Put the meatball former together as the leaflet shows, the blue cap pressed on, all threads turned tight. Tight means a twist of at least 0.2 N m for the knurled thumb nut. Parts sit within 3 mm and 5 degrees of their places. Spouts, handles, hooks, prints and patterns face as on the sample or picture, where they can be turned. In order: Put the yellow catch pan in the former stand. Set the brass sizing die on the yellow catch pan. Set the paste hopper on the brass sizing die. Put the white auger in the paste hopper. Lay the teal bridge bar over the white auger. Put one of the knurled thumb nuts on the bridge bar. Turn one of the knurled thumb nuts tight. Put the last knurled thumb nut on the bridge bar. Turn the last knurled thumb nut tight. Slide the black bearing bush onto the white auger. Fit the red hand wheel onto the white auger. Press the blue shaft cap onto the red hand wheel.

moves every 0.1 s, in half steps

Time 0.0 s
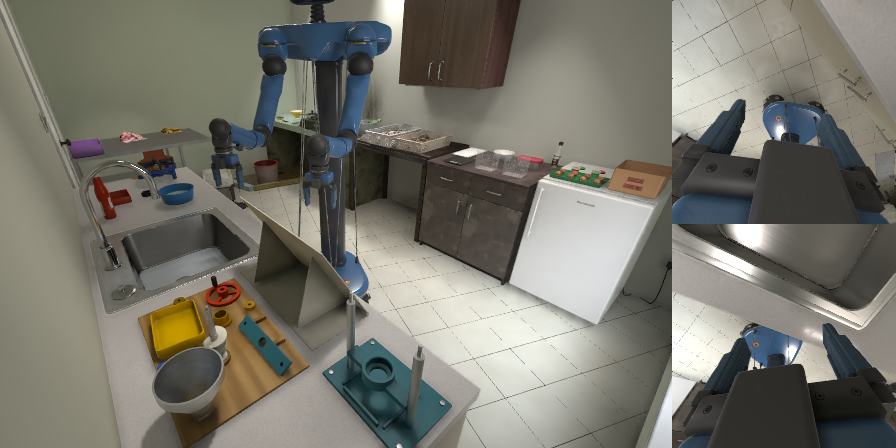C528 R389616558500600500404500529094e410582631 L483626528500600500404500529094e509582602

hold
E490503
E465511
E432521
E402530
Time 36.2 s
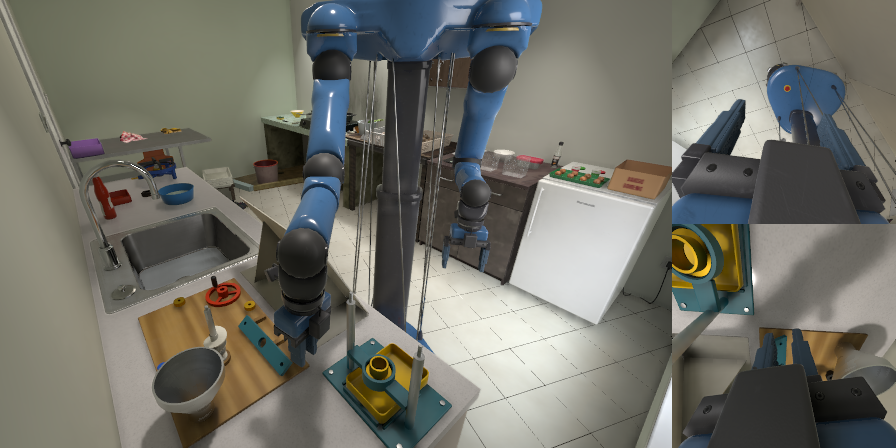C528 R482624353495600504439500421022e491561430 L593643447498599490402500521094e616586529

R452498495493534493500
R453498497493534493500
R455496495492536494500
R455496495492536494500
R457496494492534494500
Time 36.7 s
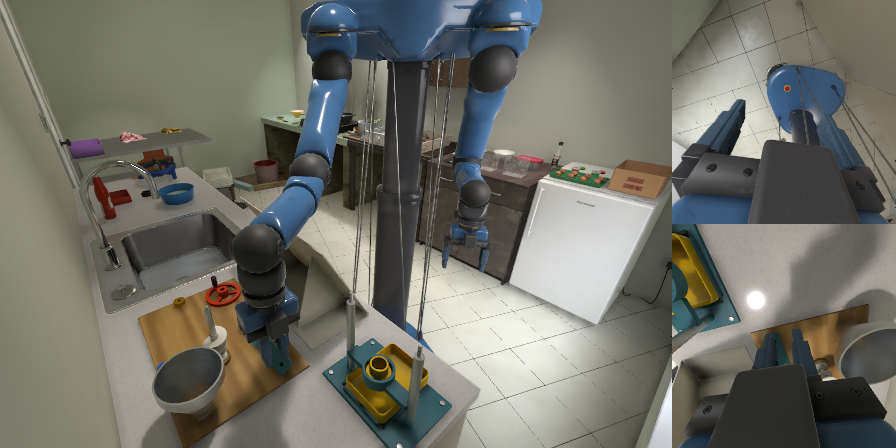C528 R469623351502600497416500446022e483561431 L593643447498599490402500521094e616586529

R459496496491534496500
R457496494491534496500
R457496494491534496500
R459496493490534498500
R459496493488534499500
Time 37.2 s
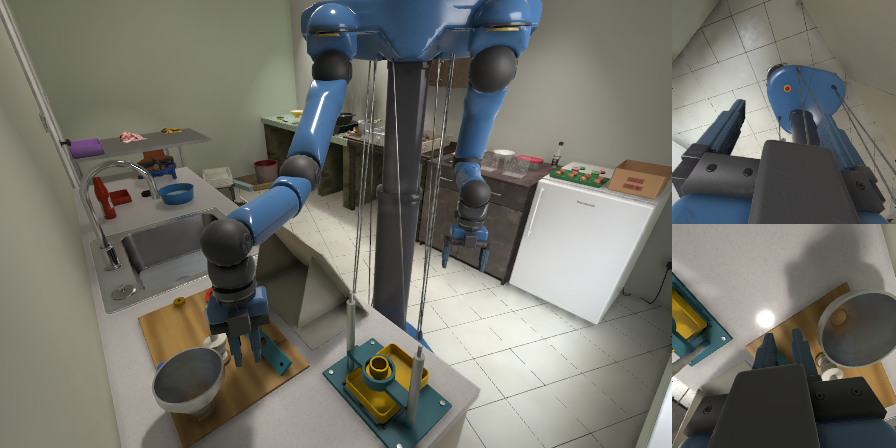C528 R457622349503599487403500476022e477563434 L593643447498599490402500521094e616586529

R460494494488534499500
R459494496488534499500
R463498496491528499500
R469498495491524499500
R478498497493518500500
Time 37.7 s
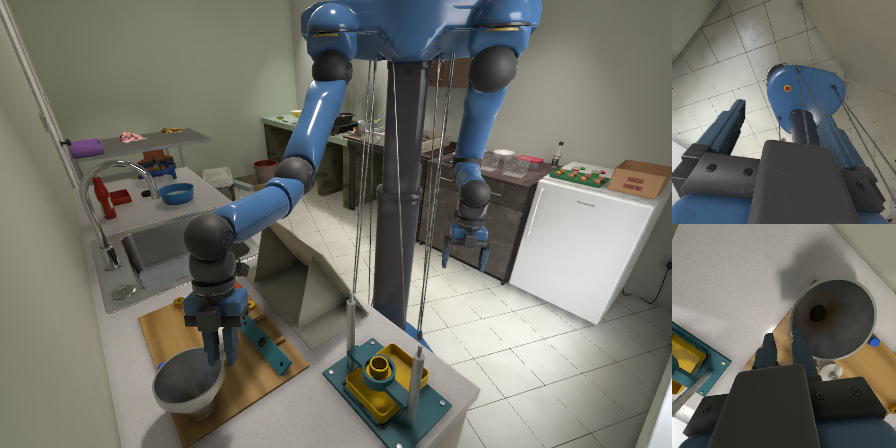C528 R446621348499597477400500505022e473565437 L593643447498599490402500521094e616586529

R487500498496512502500
R494498498
hold
R500498500500500500500
hold
R500502500
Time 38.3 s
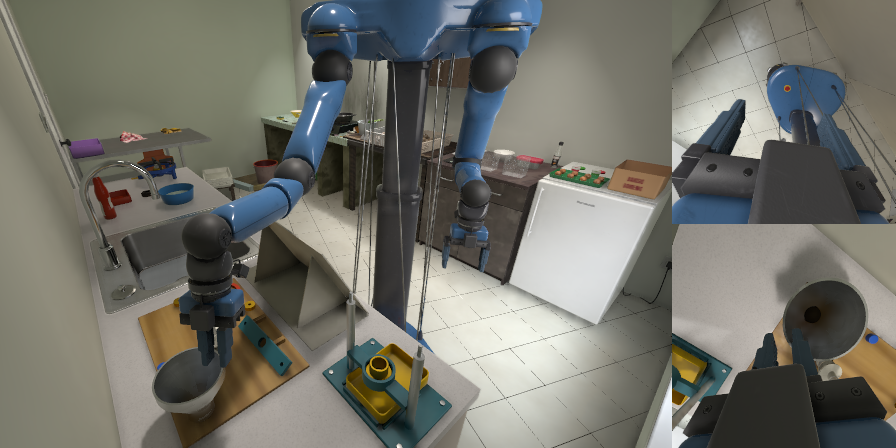C528 R445621348497597475401500511022e473566437 L593643447498599490402500521094e616586529

R500512497
R499524494
R500536493
R500544493
R500538493
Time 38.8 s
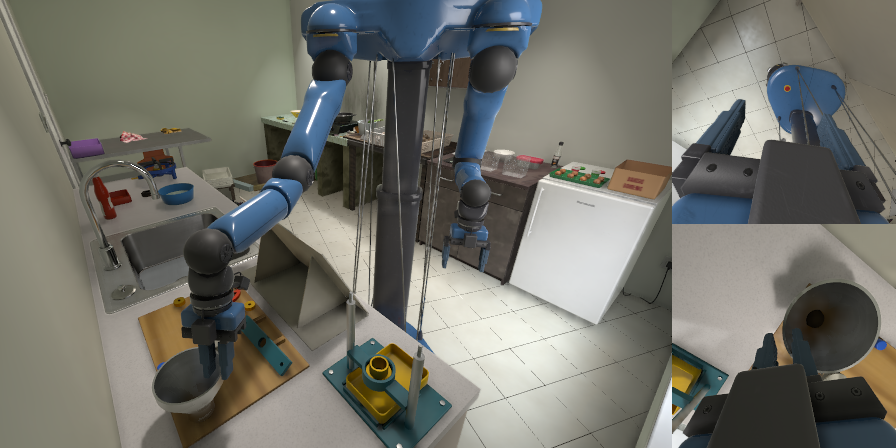C528 R444629346497597476401500511022e473563436 L593643447498599490402500521094e616586529

R501524496498500499500
R501512498
hold
hold
R500498500500500500493
hold
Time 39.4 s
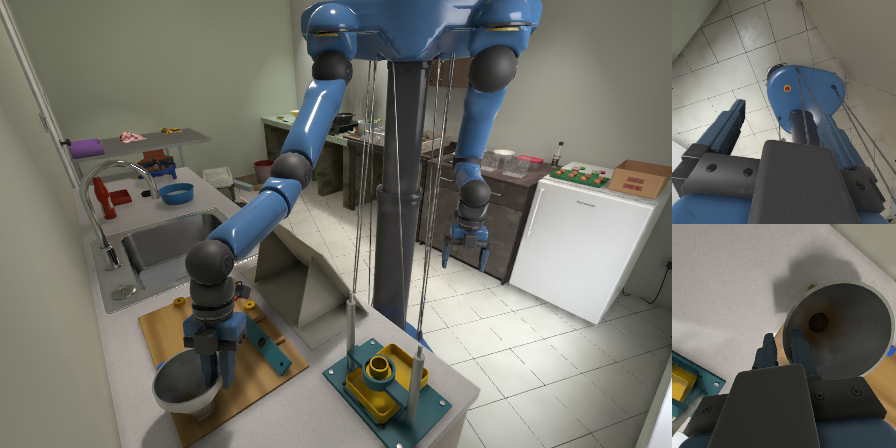C528 R445632345498597475401500511022e472562434 L593643447498599490402500521094e616586529

hold
hold
hold
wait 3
R500500500500500500494
hold
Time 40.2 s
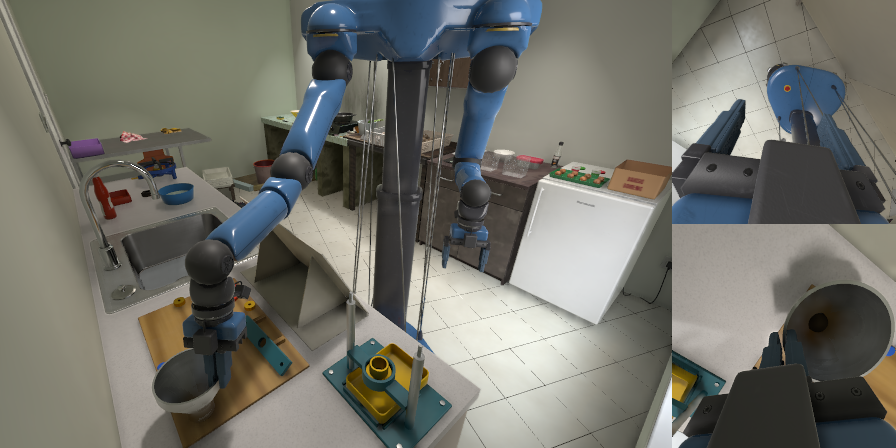C528 R445632345498597475401500511009e472562434 L593643447498599490402500521094e616586529

R500500500500500500497
hold
R500498500500500500497
hold
hold
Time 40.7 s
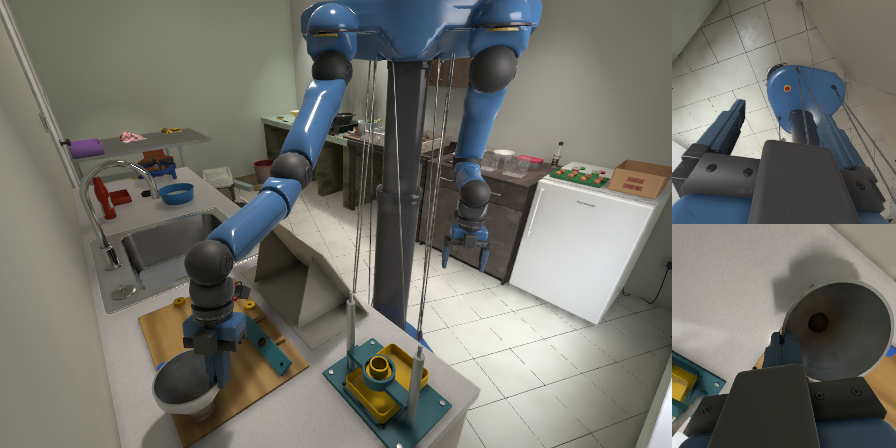C528 R444632345498597475401501511005e472561434 L593643447498600490402500521094e616586529

R499498502500500500504
hold
hold
R502500501
hold
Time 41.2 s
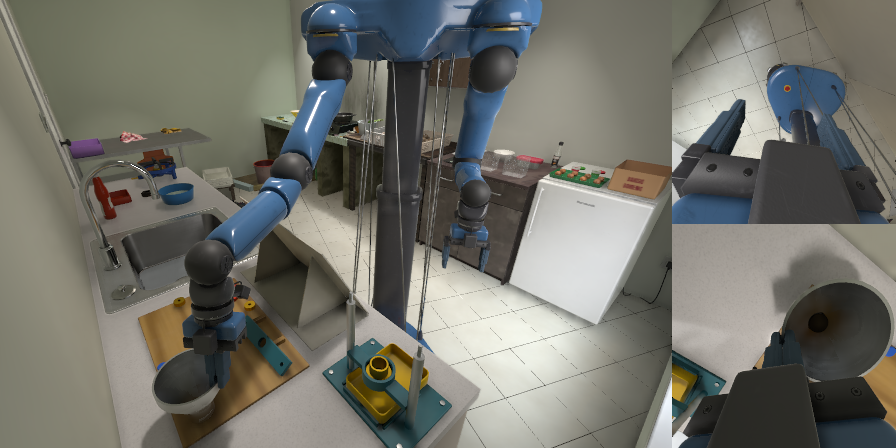C528 R445632345498597475401501511005e472562434 L593643447498600490402500521094e616586529

hold
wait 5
R500484503
R503470502
R506464499
R517468500500498503500
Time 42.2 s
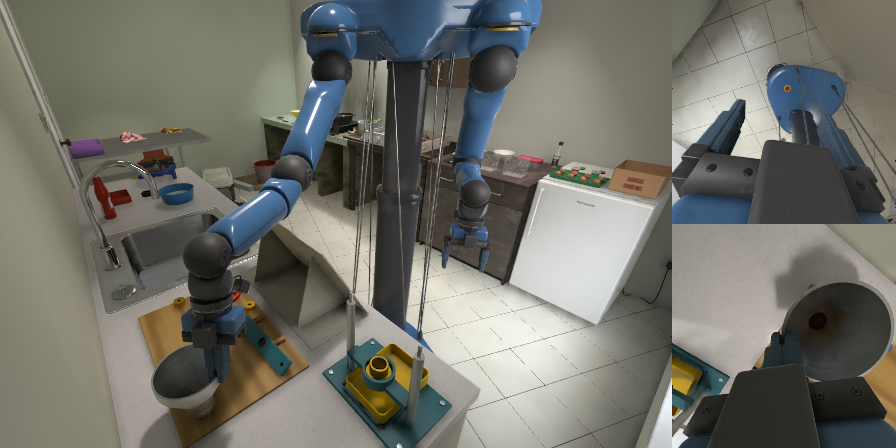C528 R445628346498597475401501511005e473563436 L592643447498600490402500521094e616586529

R538472498499494502500
R560476498499492502500
R580476500499492502500
R596472496499490502500
R602470498499490502500
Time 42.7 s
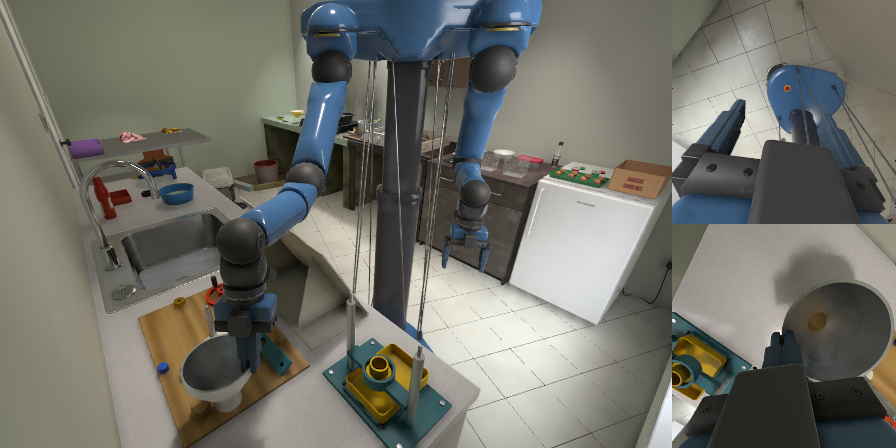C528 R463621345500597474400501504005e482569438 L592643447498600490402500521094e616586529

R603466499499490502500
R603462499498492499500
R600460500498492499500
R598460503499492502500
R600460507499494502500
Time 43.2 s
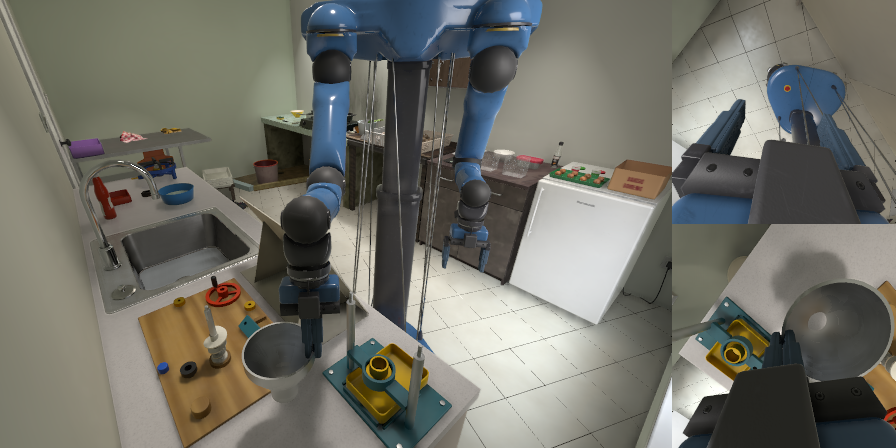C528 R491612345502596474400501496005e494572439 L593643447498600490402500521094e616586529

R602462511500494500500
R602466518500494500500
R601474527500492500500
R598484535502492501500
R590494539502492501500
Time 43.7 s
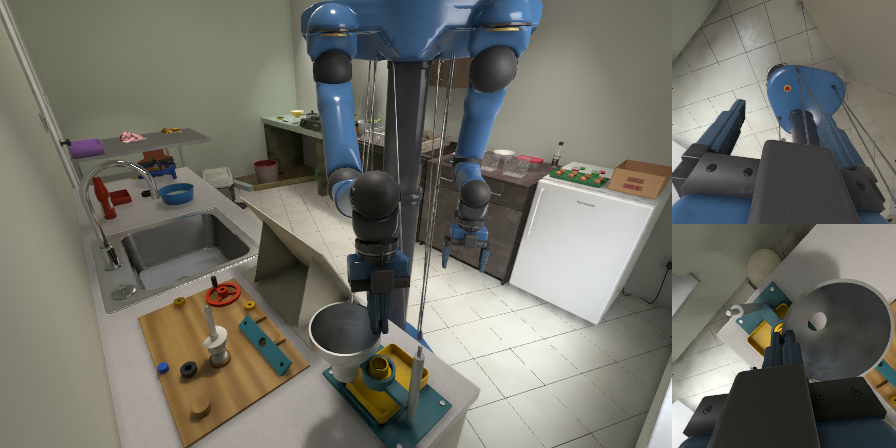C528 R520604351504597474401501490005e506573441 L593643447498600490402500521094e616586529

R579502541500492500500
R559506531500494500500
R540508523502496501500
R518510513
R504514505499498502500
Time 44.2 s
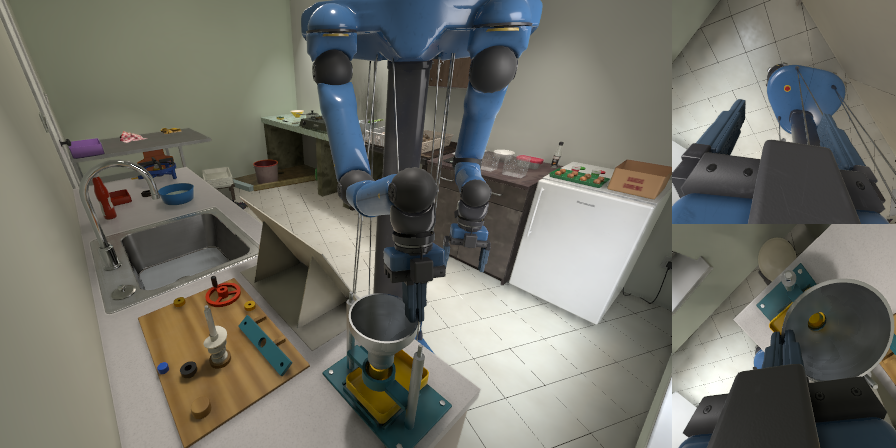C528 R534607358505597475401502485005e512577446 L593643447498600490402500521094e616586529

R499510502
hold
hold
hold
hold
R498504499500500503500
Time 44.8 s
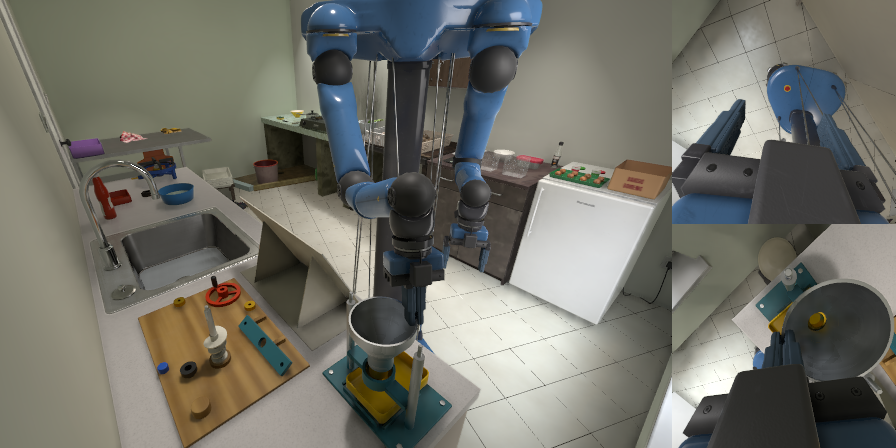C528 R534608358506597475401502485005e512577446 L593643447498600490402500521094e616586529

R497512498499500504500
R497516500
R499520502
R500520503
R500516503
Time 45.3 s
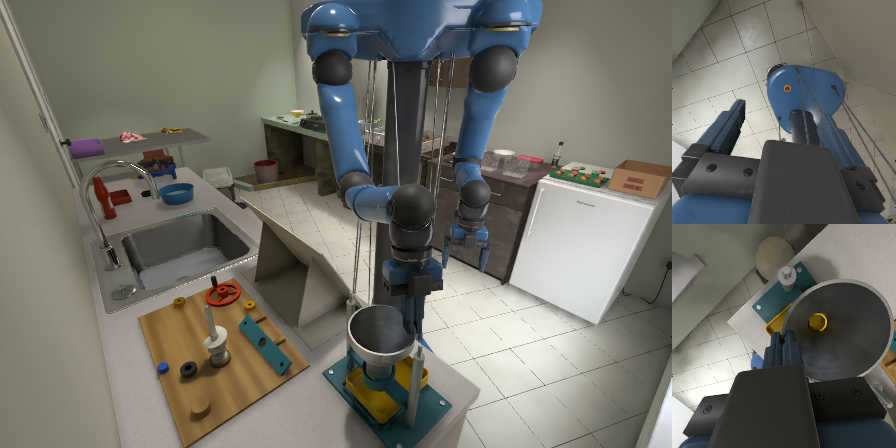C528 R534614358504597475401500485005e512578447 L593643447498600490402500521094e616586529

R500508500
hold
R499498502
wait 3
R499500502502500501512
hold
hold
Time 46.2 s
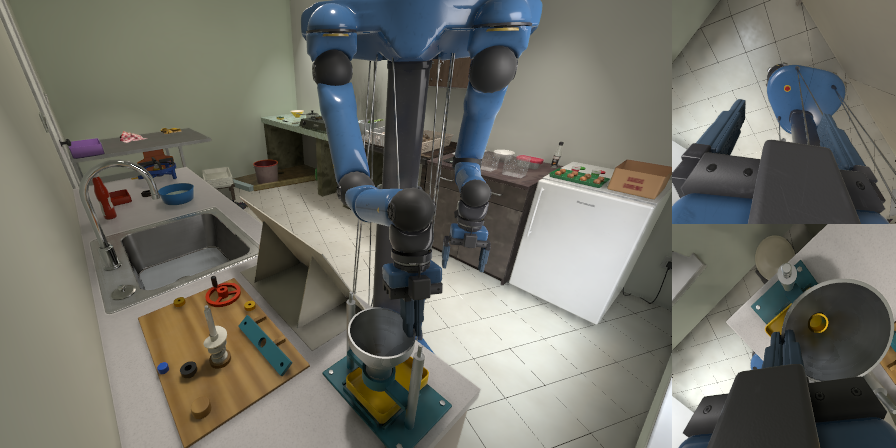C528 R534615358504597475401500484008e512578447 L593643447498599490402500521094e616586529

hold
hold
hold
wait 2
R500484503
R499470504
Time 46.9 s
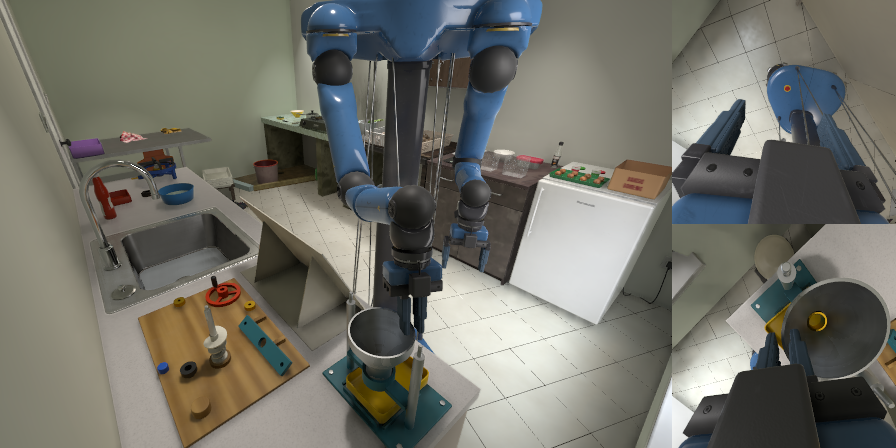C528 R534613358504597476401500485017e512578447 L593643447498600490402500521094e616586529

R497468505498500499500
R488470506498496499517
R473470508498490499500
R455470508496486499500
R436470511494480498500
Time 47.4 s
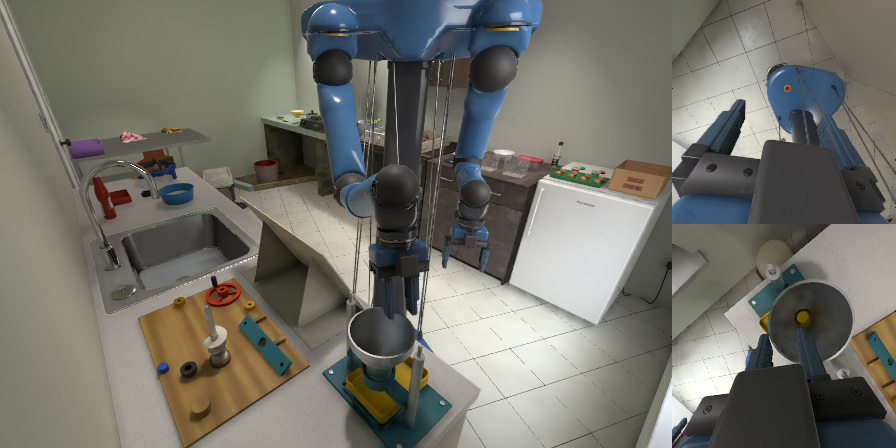C528 R526605360507596473403500476034e509579448 L593643447497599490402500521094e616586529

R422468514494476498500
R415470513492474497500
R413472512492474497500
R410476513492474497500
R409480514492474497500
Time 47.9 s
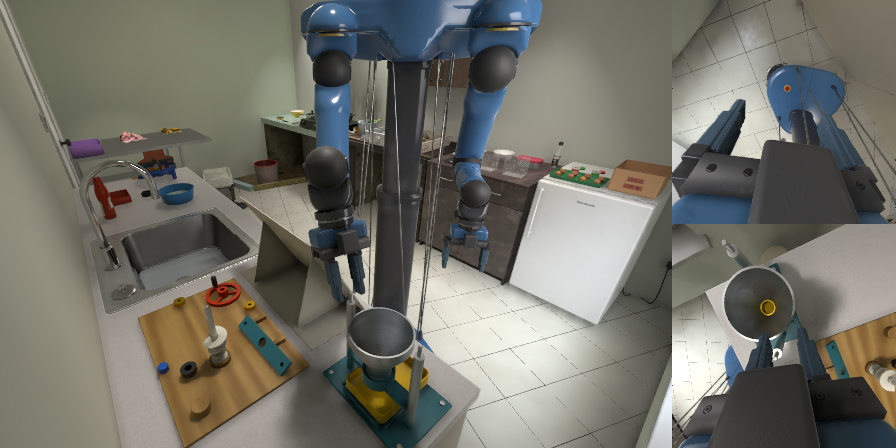C528 R502597364517593469412500453034e496583451 L593643447497599490402500521094e616586529

R408486513492474497500
R406490512493476495500
R406494512495478497500
R405500514495478497500
R405506514495478497500
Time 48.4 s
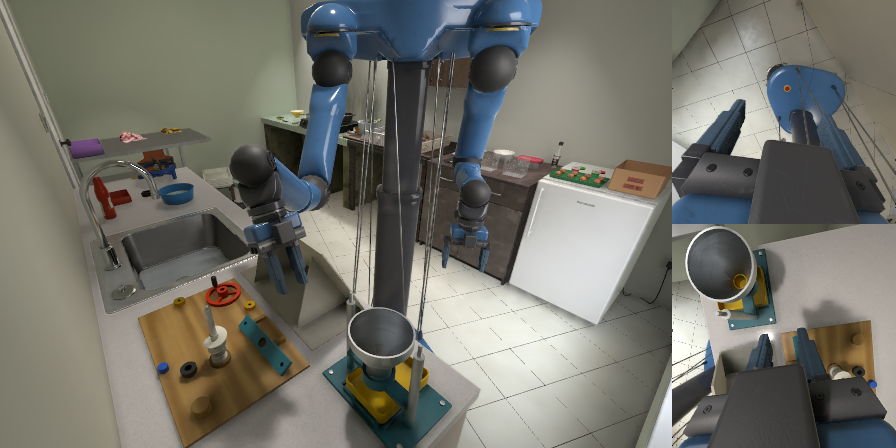C528 R476596368528591469425500434034e482582452 L593643447498599490402500521094e616586529

R405510514495480497500
R404512515495480497500
R405516516495480497500
R406520519497480498500
R406522522498478499500
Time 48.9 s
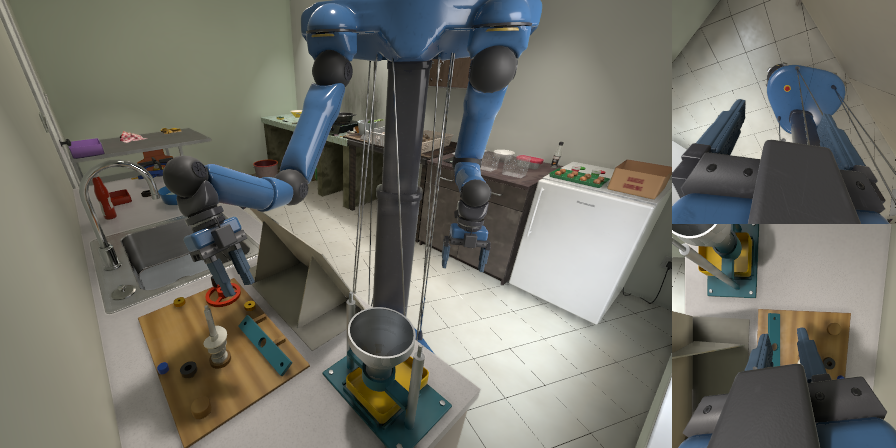C528 R449600373537588472440500420034e467578453 L593643447498599490402500521094e616586529

R409524524498478499500
R413528527498478499500
R421538525500478500500
R435548520500480500500
R459554513500486500500
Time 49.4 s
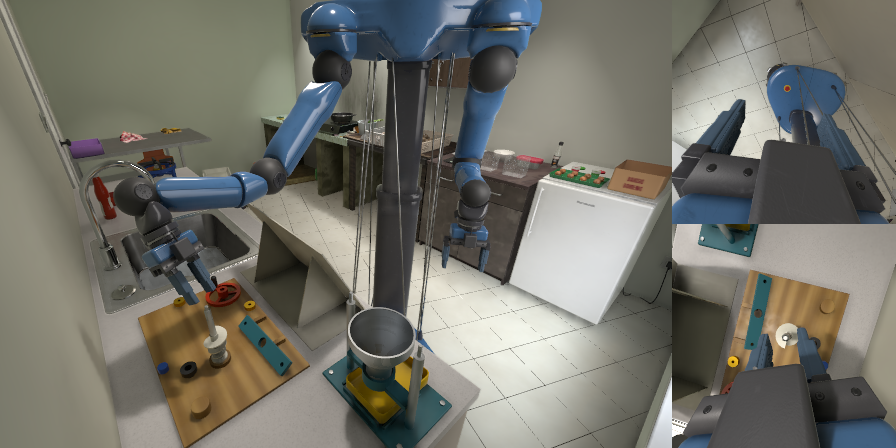C528 R429609378544587479456500410034e454570452 L592643447498599490402500521094e616586529

R481554506499492502500
R496544502
R504530501
R506514499
R503504500
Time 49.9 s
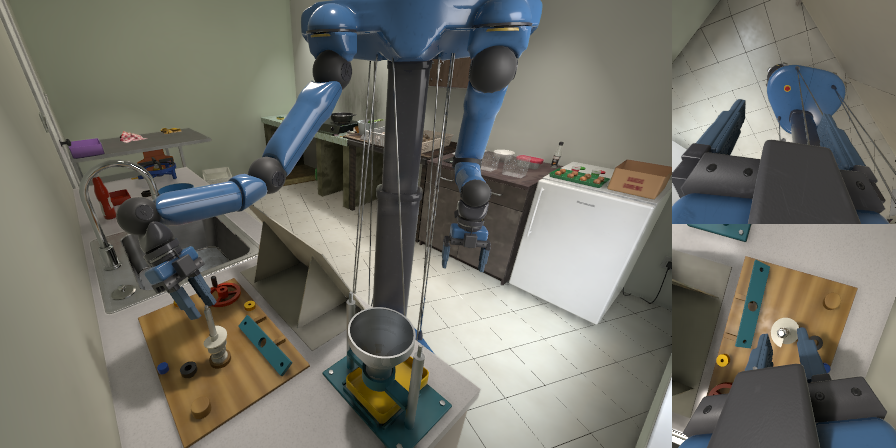C528 R427620379544588480459500409034e453569452 L593643447498599490402500521094e616586529

hold
hold
R500500500500498500500
hold
R503504500
R507516497502500501500
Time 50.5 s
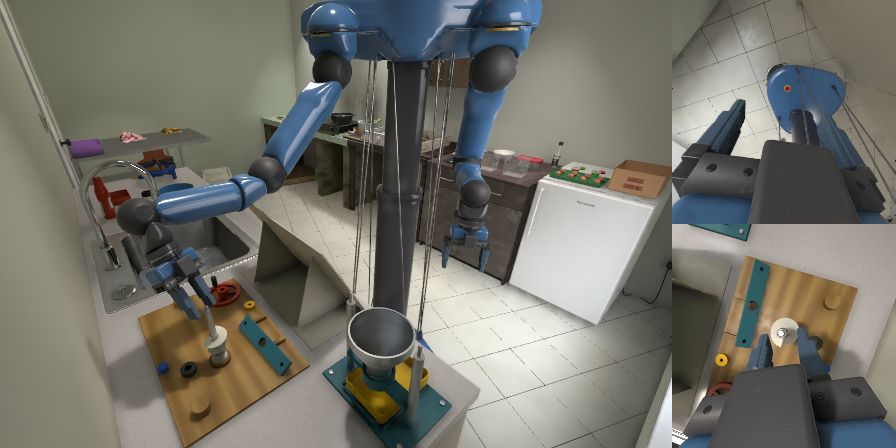C528 R428620379544588480460499408034e453569452 L593643447498599490402500521094e616586529

R510530497
R512540496500498500500
R512540496
R511530495
R507518497
